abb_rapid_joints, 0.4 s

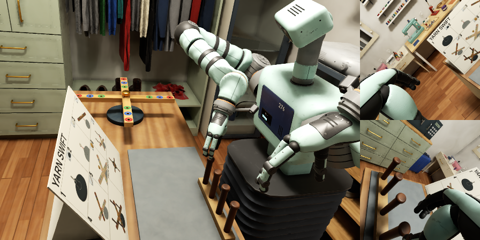R joints 116 37 -83 128 88 -76 103, 338 82 157, 0 -1 -100, 70 71 -1, 38, tips 13 14 105, 20 64 106, 6 65 105. L joints 72 126 -33 107 143 -92 44, 381 432 371, 0 0 -100, -100 0 0, 81, tips 13 10 103, 18 -89 104, 3 -90 105. Torso joints 221. Base. Camera 647 684 626, -27 -83 -50, -96 24 13
T_ROB_R: MoveAbsJ [116.0,36.7,-82.5,127.8,88.2,-75.7,102.7], vmax, fine, tool0;
T_ROB_R: g_MoveTo 37.6;
T_ROB_R: Set_thumb [12.7,14.4,104.7];
T_ROB_R: Set_index [20.0,64.4,105.5];
T_ROB_R: Set_middle [5.6,64.7,105.1];
T_ROB_L: MoveAbsJ [71.6,125.5,-33.3,107.5,143.3,-91.8,44.3], vmax, fine, tool0;
T_ROB_L: g_MoveTo 80.6;
T_ROB_L: Set_thumb [12.7,10.3,103.3];
T_ROB_L: Set_index [17.8,-89.0,104.3];
T_ROB_L: Set_middle [3.5,-89.5,105.2];
Set_torso [220.9];
Set_base [0.0,0.0,0.0];

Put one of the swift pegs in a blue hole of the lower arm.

T_ROB_R: MoveAbsJ [112.7,34.9,-85.0,128.4,82.4,-76.0,105.2], vmax, fine, tool0;
T_ROB_R: g_MoveTo 30.8;
T_ROB_R: Set_thumb [12.7,19.4,104.7];
T_ROB_R: Set_index [20.0,60.4,105.5];
T_ROB_R: Set_middle [5.6,60.7,105.1];
T_ROB_L: MoveAbsJ [71.6,125.4,-33.3,107.4,143.3,-91.9,44.3], vmax, fine, tool0;
